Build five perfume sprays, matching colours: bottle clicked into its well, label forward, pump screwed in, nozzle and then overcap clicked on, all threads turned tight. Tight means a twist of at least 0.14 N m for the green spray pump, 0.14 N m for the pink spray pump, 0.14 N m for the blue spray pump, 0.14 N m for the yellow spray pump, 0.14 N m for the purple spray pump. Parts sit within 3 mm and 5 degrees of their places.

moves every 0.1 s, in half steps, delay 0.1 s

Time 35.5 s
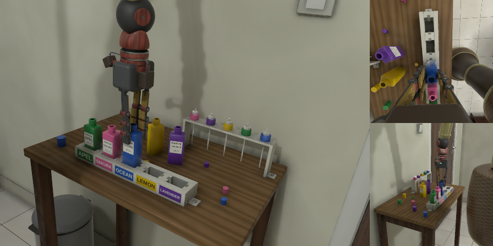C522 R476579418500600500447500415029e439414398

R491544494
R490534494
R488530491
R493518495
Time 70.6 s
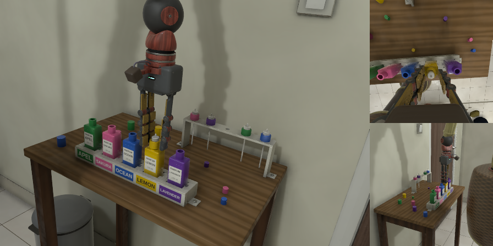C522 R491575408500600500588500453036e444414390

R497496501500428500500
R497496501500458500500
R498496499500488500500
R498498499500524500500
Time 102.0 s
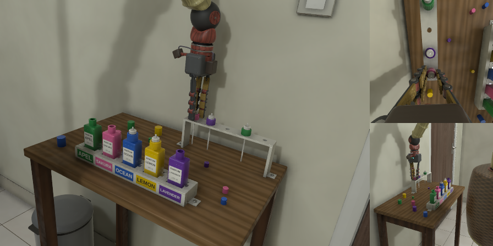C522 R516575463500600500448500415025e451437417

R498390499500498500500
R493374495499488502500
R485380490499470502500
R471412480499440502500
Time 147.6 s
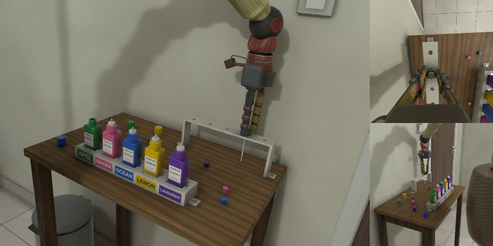C522 R552575441500600500448500415025e468453404

R494384498500498500500
R487368499500486500500
R471378497499470502500
R442416499499438502500
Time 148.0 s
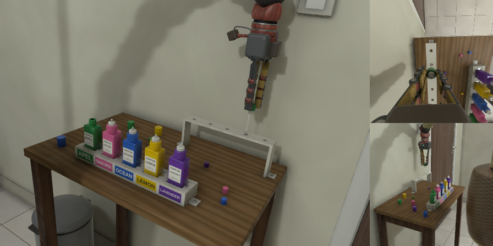C522 R551554441501600500451501413025e464438402

R415458497499408502500
R401486495499392502500
R401490495500388500500
R399496494499386502500
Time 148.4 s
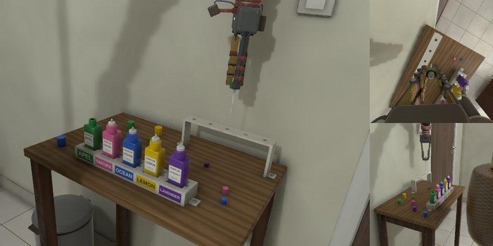C522 R537543441501600501507501400025e453422400

R399496494497386501500
R401496495497388501500
R401496495500388500500
R402496493499386502500
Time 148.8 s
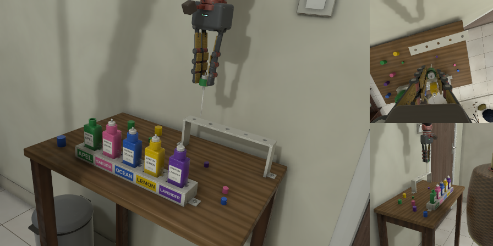C522 R516543440501600500578499437025e442410399

R402494493499386502500
R402496493499388502500
R401496495499388502500
R402496493500388500500
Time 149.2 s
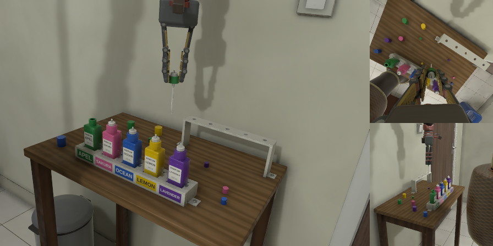C522 R496543439501600500599499513025e431402398

R402496493499386502500
R402496493499386502500
R402496493499388502500
R402496491501388503500
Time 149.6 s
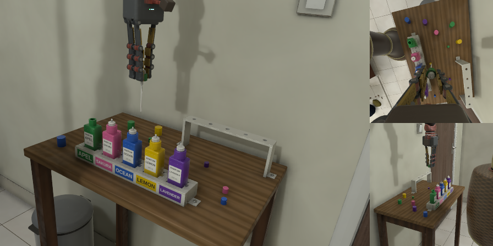C522 R475543438501600500558500582025e419396396

R404496492501388503500
R406500493501388503500e461480500
R410506493499396502500e466486504
R436518494500424500500
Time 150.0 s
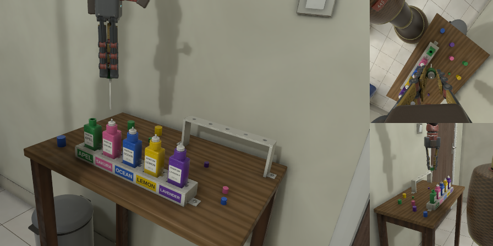C522 R455543437501600500481500598025e408391394

R463528496502456501500
R486520497501482503500
hold
R501496496
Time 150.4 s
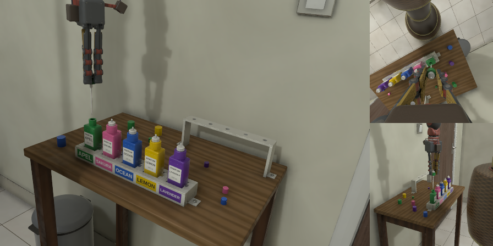C522 R445548437500600500445500584025e406391396

hold
hold
hold
R501498496
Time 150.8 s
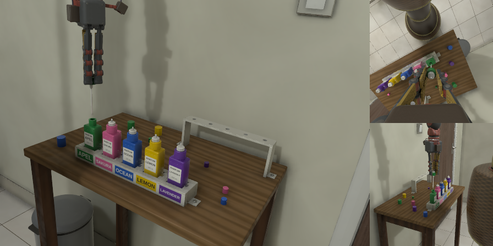C522 R445548437500600500445500584025e406391395

R504498495
hold
hold
hold
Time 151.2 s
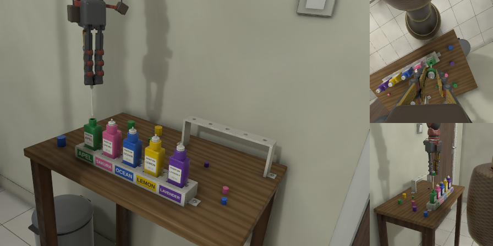C522 R446548437500600500446500584025e406391395

R497516497
R498540495
R498574495
R500592496
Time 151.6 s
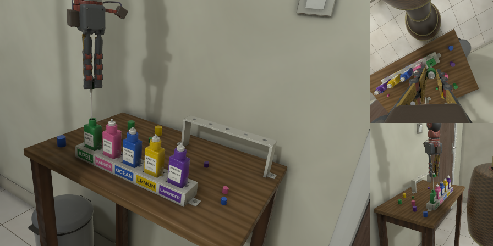C522 R445552436500600500445500584025e408393398

R499590497501504498500
R499572497501514498500
R497544497501548498500
R498524495500582500500
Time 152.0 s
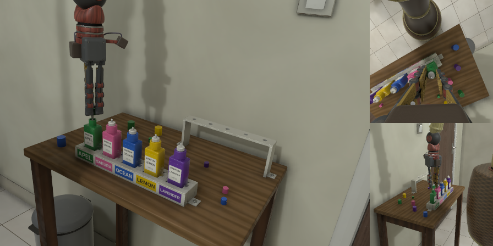C522 R446570437500600500449500586025e417405407

R499512497501602498500
R498518495500608500500
R499510497502608501500
R499500497501610503500
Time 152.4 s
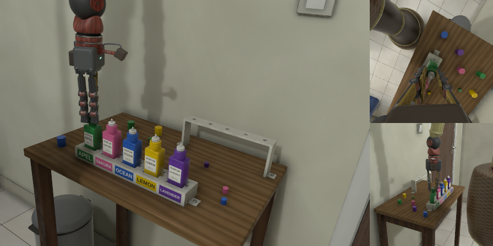C522 R446575437501600500513500599025e418408409

R499500497499610502500
R499500497499610502500
R499500497501610503500
R500498496502612501500
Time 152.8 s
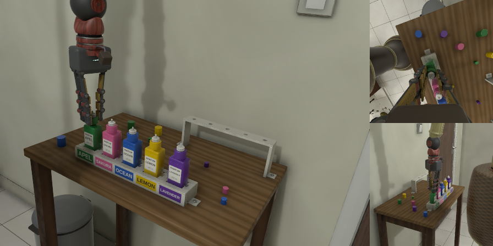C522 R446575437501600500580500560025e419409409

R500498496502612501500
R500498496501612503500
R500498496502610501500
R500498496500610500500
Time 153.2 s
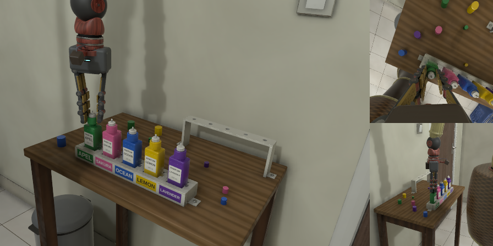C522 R446575437500600500599500484025e419409409

R500498496500610500500
R500498496500612500500
R500496496502612501500
R500496496502610501500
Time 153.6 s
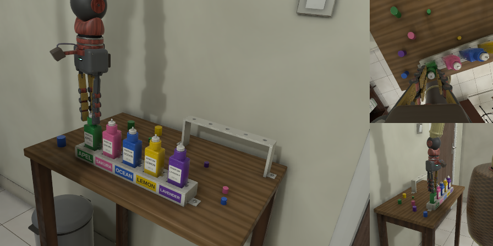C522 R446575436500600500558500418025e419409409

R499496497500610500500
R499498497500610500500
R497498497500610500500
R498500495500610500500
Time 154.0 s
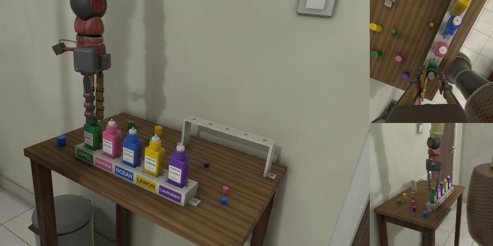C522 R446575436501600500482500402025e419408409

R500500496500612500500
R500498496499612502500
R497498497500610500500
R497500497500610500500
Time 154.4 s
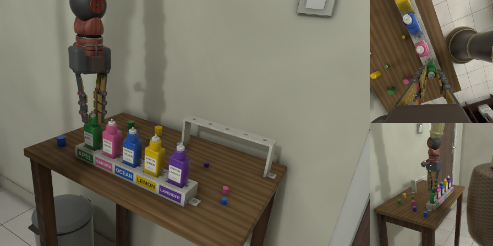C522 R446575436500600500417500445025e419408409

R497498497500610500500
R499500497499608502511
R499500497499594502500
R499498497500572500500
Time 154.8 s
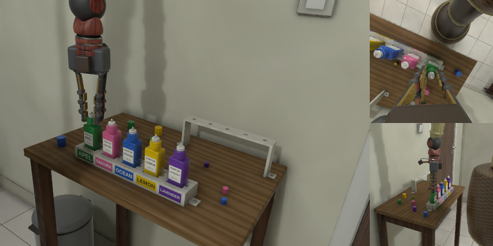C522 R446575436500600500402500520025e419408409

R497498497500540500500
hold
R501498498500502500500
hold
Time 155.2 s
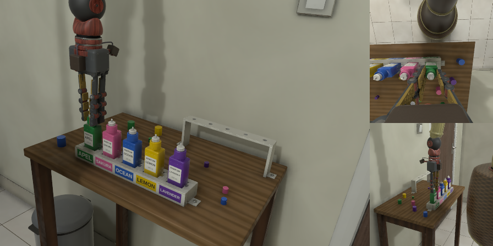C522 R445575436500600500414500551034e419409409

hold
hold
R501496496500474500500
R501496496500444500500
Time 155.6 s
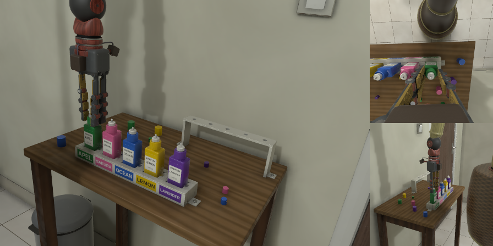C522 R445575436500600500413500550036e419409409

R501496498500416500500
R501498498500398500500
R501498498500390500500
R499498497500388500500
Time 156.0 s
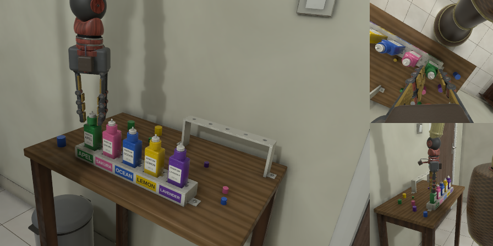C522 R446575436500600500401500489036e419409409

R499496497500388500500
R500496496500388500500
R501496496502388501500
R501498496502388501500
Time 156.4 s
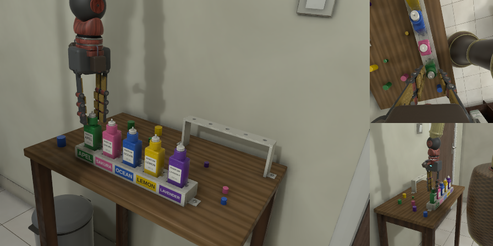C522 R446575436501600500439500421036e419409409

R501498498500388500500
R499496497500386500500
R499496497500386500500
R500496496500388500500
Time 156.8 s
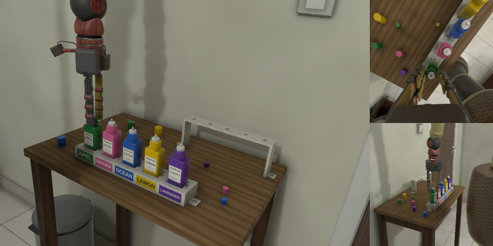C522 R446575436500600500516500401036e419409409

R499498497500388500500
R499498497500388500500
R501498498500388500500
R501496498500388500500
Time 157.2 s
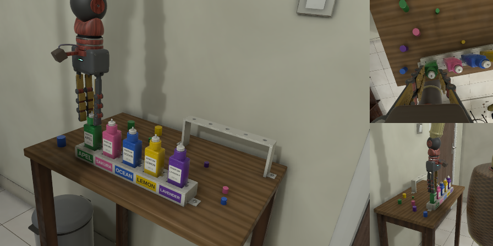C522 R446575436500600500583500444036e419409409

R501496498500388500500
R499496497502390501479
R500496496502406501500
R500496496501428498500
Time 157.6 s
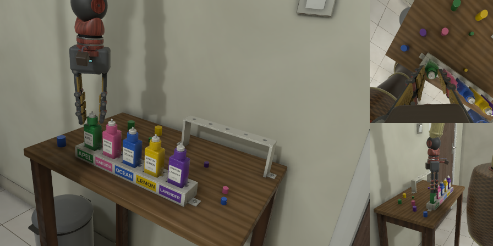C522 R446575436499600500598501519036e419409409

R501498498501458498500
R499498497500488500500
R499498497500524500500
R501496498500556500500
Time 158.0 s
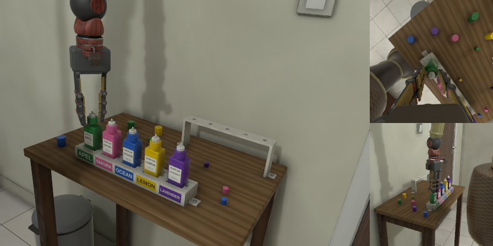C522 R446575436500600500591500541035e419409409

R501496498500584500500
R501498496500602500500
R500498496500610500500
R499498497500612500500
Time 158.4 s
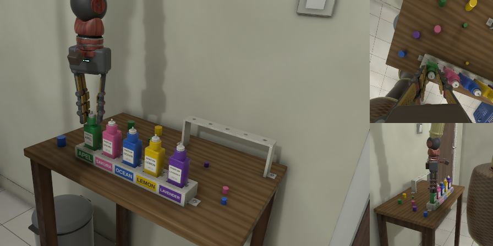C522 R446575436500600500598500480025e419409409

R499498497500612500500
R500498496500612500500
R500498496500612500500
R500498496500612500500
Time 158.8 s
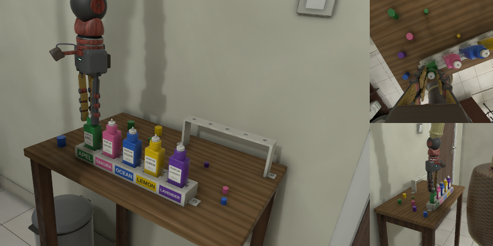C522 R446575436500600500553500415025e419409409

R500498496500612500500
R500498496500612500500
R499498497500612500500
R499498497498612499500
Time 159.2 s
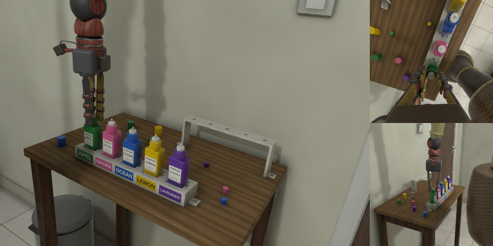C522 R446575436500600501475501403025e419409409

R499498497497612501500
R500498496499614502500
R500498496500614500500
R498498495500612500500
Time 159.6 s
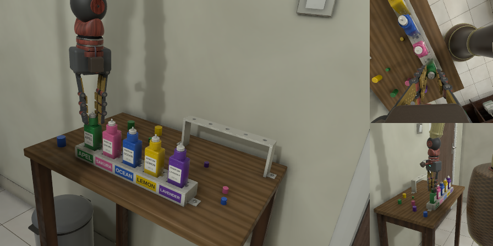C522 R446575437500600501413501452025e419409409

R498498495499612502500
R499498497499610502511
R499498497499594502500
R499498497499572502500
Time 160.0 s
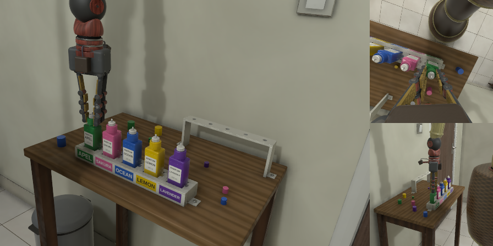C522 R446575436501600501404500528025e419409409

R499498497499542502500
hold
hold
R501496496500500500500
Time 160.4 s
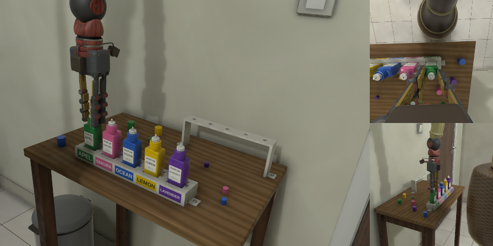C522 R446576436500600500414500551036e420409409

hold
hold
R499498497
hold
hold
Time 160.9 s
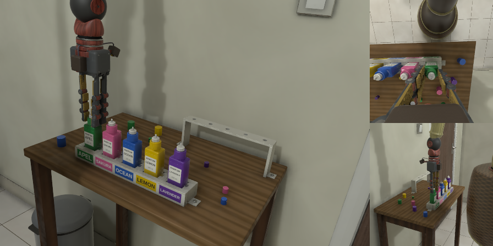C522 R446576436500600500414500551036e420409409

R501496498500474500500
R501496498500444500500
R499496497500416500500
R499498497500398500500
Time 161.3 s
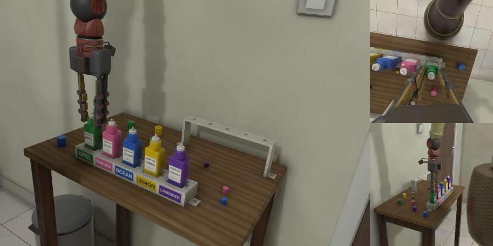C522 R446576436500600500404500527036e420409410

R499498497500390500500
R500496496500388500500
R500496496502388501500
R501496496502388501500
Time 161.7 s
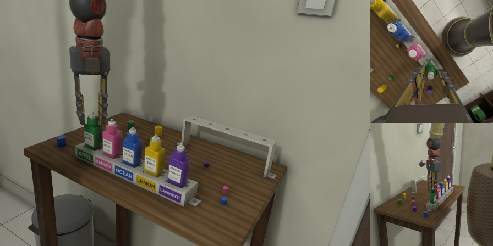C522 R446575436500600500413500451036e419409410

R501498498500388500500
R501498498500388500500
R499498497500388500500
R499496497500388500500
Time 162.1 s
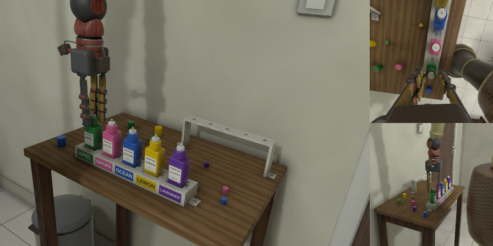C522 R446576436500600500475500403036e420409409

R499496497500386500500
R501496498500386500500
R501496496500388500500
R500498496500388500500
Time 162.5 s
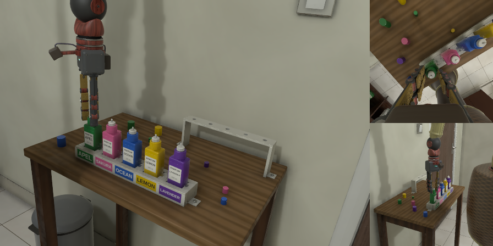C522 R446575436500600500554500416036e419409409

R499498497500388500500
R499498497502388501500
R501496498502388501500
R501496496500392500479
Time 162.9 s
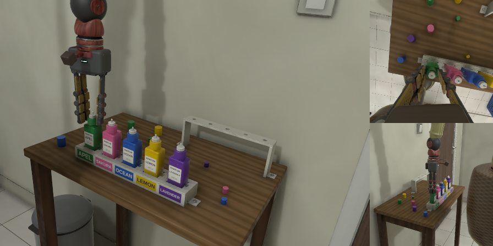C522 R446576436500600500598500481036e420409409

R501496498501406498500
R499496497501426498500
R499496497500458500500
R499498497500490500500
